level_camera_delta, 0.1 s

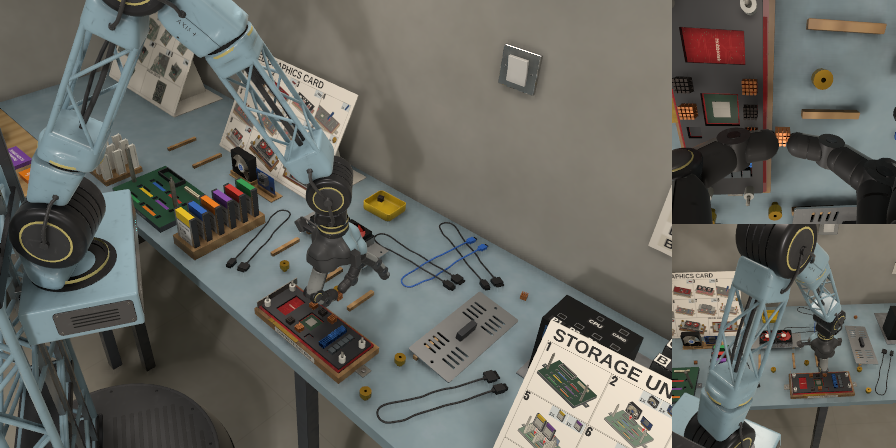R 8 914 959, 6 100 5, 72 -8 69, 6, tips 0 -17 158, 30 106 171, 0 13 160, -30 106 171. Base. Camera 983, 0 61 79, 100 0 0

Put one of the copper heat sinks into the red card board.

R470502458500500501494t500502499i500500500m500495498r500501500 B500500500
